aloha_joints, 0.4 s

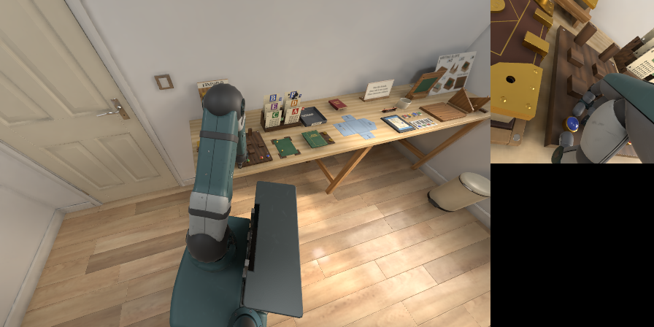R joints 92 40 124 -21 0, 56 -492 12, 0 0 -100, -4 -100 0, 16, tips 17 25 107, 17 69 107, 7 43 74. Torso joints 679. Base. Head -82 52. Camera -50 98 774, 9 -61 -79, -99 -14 0
[1.609, 0.690, 2.172, -0.365, 0.000, 0.17, 0.017, 0.025, 0.107, 0.017, 0.069, 0.107, 0.007, 0.043, 0.074, 0.679, 0.000, 0.000, 0.000, -1.430, 0.906]

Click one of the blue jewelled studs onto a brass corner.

[1.610, 0.690, 2.172, -0.366, 0.000, 0.09, 0.017, 0.030, 0.107, 0.017, 0.064, 0.108, 0.007, 0.044, 0.073, 0.679, 0.000, 0.000, 0.000, -1.428, 0.906]
